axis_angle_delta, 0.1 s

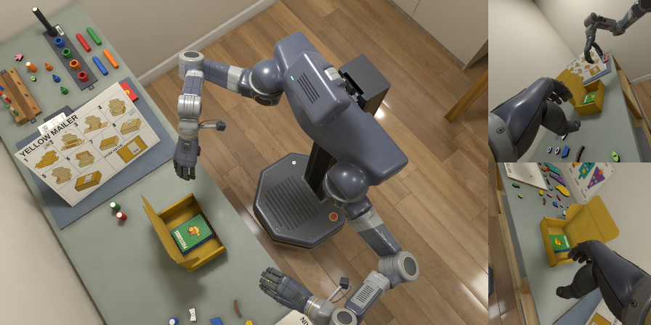R 428 -137 1088, 2 -2 -100, 70 72 0, 70, tips 15 4 125, 21 89 125, 4 89 125, -13 90 122, -28 91 108. L 403 321 1112, 25 -52 -82, -34 74 -57, 49, tips 14 -15 124, 21 -79 125, 4 -79 125, -13 -79 122, -27 -82 110. Base. Camera 474 380 2372, -14 -32 -94, -85 53 -5

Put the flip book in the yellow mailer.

right position: -0.8 -5.4 -1.2; rotation: -0.37 -0.05 -0.93 2.2; gripper: 7.0; thumb: 0.0 0.0 0.0; index: 0.0 0.0 0.0; middle: 0.0 0.0 0.0; ring: 0.0 0.1 0.0; little: 0.0 0.0 0.0
left position: 0.0 0.0 0.0; gripper: 5.0; thumb: 0.0 -0.1 0.0; index: 0.0 0.0 0.0; middle: 0.0 0.0 0.0; ring: 0.0 0.0 0.0; little: 0.0 0.1 0.0
base: 0.0 0.0 0.0
